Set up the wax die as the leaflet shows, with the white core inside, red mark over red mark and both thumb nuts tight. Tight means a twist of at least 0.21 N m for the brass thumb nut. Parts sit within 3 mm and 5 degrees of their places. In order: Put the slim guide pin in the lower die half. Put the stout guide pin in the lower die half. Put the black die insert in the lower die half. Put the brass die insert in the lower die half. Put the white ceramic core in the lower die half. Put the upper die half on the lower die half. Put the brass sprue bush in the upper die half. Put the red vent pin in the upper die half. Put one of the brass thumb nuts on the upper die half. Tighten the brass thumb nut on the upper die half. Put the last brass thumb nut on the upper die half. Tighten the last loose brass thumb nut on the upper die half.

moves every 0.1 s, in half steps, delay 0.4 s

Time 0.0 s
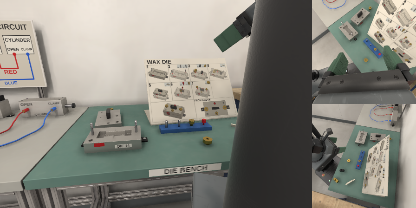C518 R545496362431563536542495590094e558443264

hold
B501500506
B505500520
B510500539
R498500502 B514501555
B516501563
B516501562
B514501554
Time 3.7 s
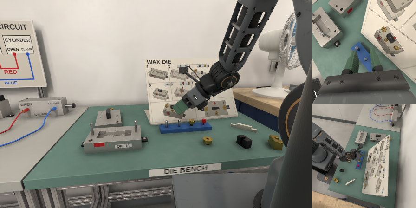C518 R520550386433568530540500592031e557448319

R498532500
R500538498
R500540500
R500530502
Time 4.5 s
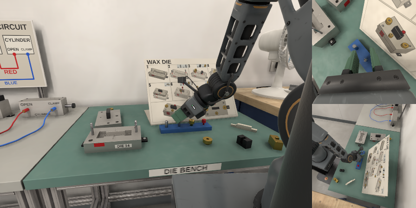C518 R519561386433568529540500592031e556453329

R500500500500500500469
hold
hold
hold
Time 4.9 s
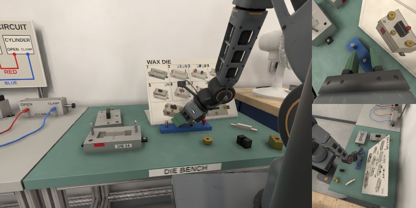C518 R520563386433568529540500592031e556454330

hold
hold
hold
hold
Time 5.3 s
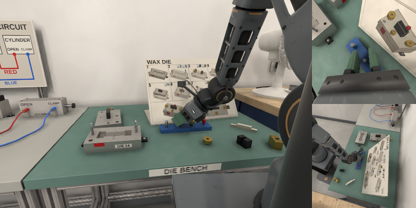C518 R519563386433568529540500592016e556454330

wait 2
R500488500
R500472500
R497448497
R487434495500496500500
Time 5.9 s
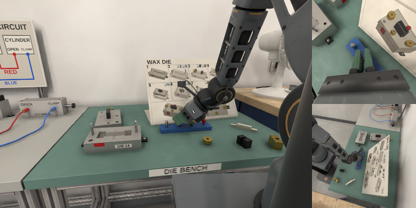C518 R519563386433568529540500592008e556454330

R458448486500488500500
R429474478500480502500
R406490471500476502500
R397490466500474500500
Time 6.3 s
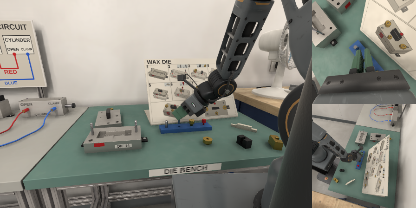C518 R519555385433568529540500592008e556451325

R391490463500472500500
R393492464500470500500
R409498469500474500500
R428504475500480502500
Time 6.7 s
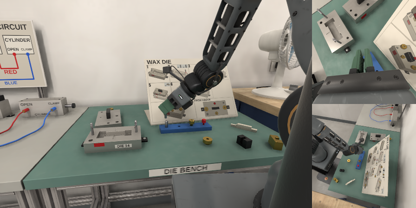C518 R500549380429568518524500597008e550449319

R458516486500488502500
R483526494
R498520500
hold
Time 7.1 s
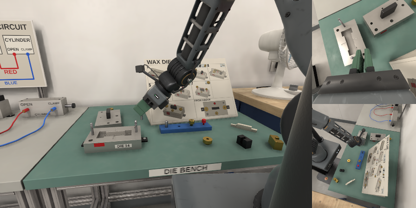C518 R481549373427569504506500600008e542450320

hold
hold
R502508500
R502514502
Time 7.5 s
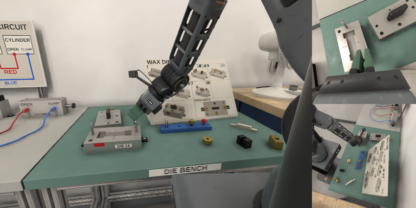C518 R479552372427568503504500600008e540452323

R500512502
R500508502
R500508500
R500510500
R500508500
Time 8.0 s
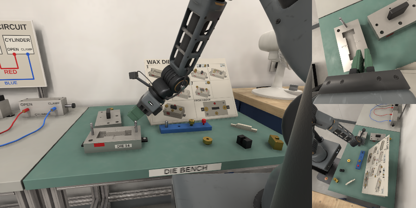C518 R479554373427568503504500600008e540453324

R500506500
hold
hold
hold
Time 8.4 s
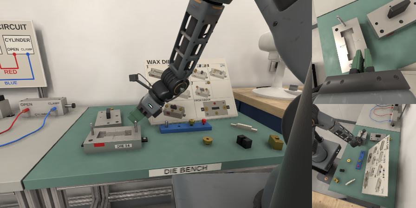C518 R479556373427568503504500600008e539454325

R500504500
R500510500
R500512500
R502510500500500500515
R502506500500500500511
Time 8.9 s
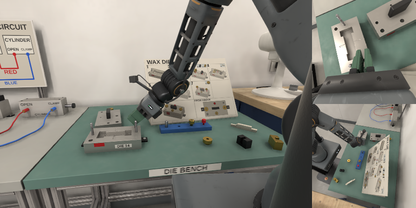C518 R479556373427568503504500600008e539454326

hold
hold
R500500500
hold
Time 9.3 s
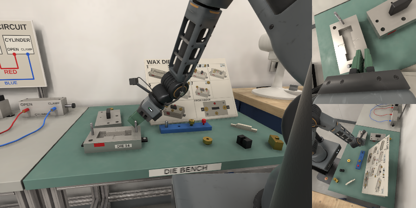C518 R479559373427568503504500600008e538455327

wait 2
R500488500
R500474500
R506458501500502500500
R515454505500506500515
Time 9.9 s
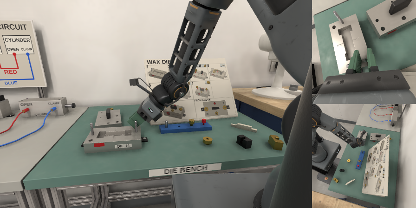C518 R479559373427568503504500600019e538455327

R538472515500514500500
R560496526500522500500
R577508532500528502500
R582510535500532502500
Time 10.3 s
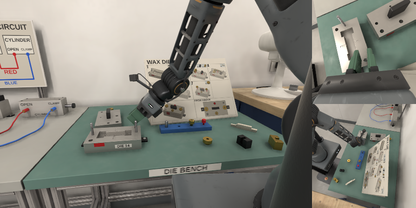C518 R480553373427568503505500600019e541452322

R581510533500532500500
R573512531500528500500
R552512522500520500500
R530514513500512500500
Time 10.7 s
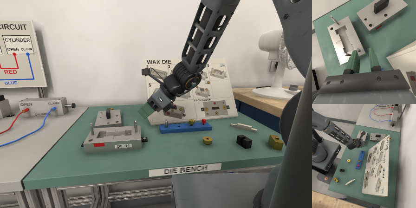C518 R491551377428568514519501598031e546450321

R511510505
R504504501
hold
hold
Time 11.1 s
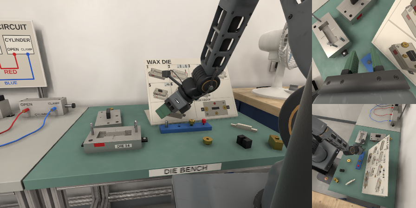C518 R506553383431567527538501592034e551450322

R500510500
R500520500
R500528500
R500532500
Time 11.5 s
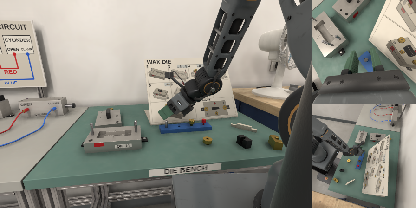C518 R507554384432567529540501592034e551450323

R500528500
R500520502
R500510500
hold
